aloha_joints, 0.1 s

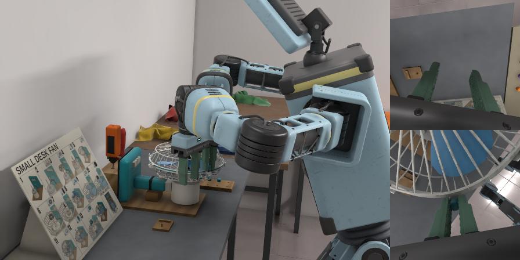R joints 118 7 -97 105 -85 81 -36, 375 42 175, 0 1 -100, -73 -68 0, 13. L joints 117 70 -86 126 97 -96 -144, 382 315 232, 0 0 -100, 35 94 0, 46. Torso joints 452. Base. Camera 121 1691 734, 17 -95 -26, -98 -19 5
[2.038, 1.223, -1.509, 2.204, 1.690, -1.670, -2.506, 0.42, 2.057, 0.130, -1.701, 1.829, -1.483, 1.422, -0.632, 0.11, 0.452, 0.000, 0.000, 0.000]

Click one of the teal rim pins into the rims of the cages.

[2.037, 1.222, -1.509, 2.201, 1.690, -1.670, -2.509, 0.42, 2.044, 0.130, -1.712, 1.826, -1.499, 1.410, -0.633, 0.06, 0.452, 0.000, 0.000, 0.000]
